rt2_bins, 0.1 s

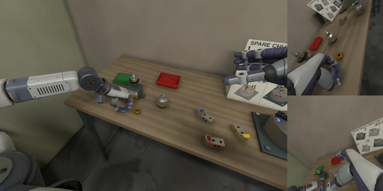R 421 -43 1183, 21 88 -42, 97 -22 1, 96, tips 15 -12 123, 21 106 124, 4 106 125, -13 107 122, -28 104 102. L 462 299 855, 0 0 -100, -75 66 0, 32, tips 15 -23 124, 24 -70 125, 4 -69 125, -9 -40 58, -21 -39 53. Camera 126 35 1319, 67 31 -68, 42 -91 0

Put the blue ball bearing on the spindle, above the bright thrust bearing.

0 128 128 128 128 128 128 0 128 128 128 128 128 128 128 128 128 128 128 128 128 128 128 128 128 136 128 128 128 209 128 128 128 128 128 128 128 128 128 128 128 128 128 128 128
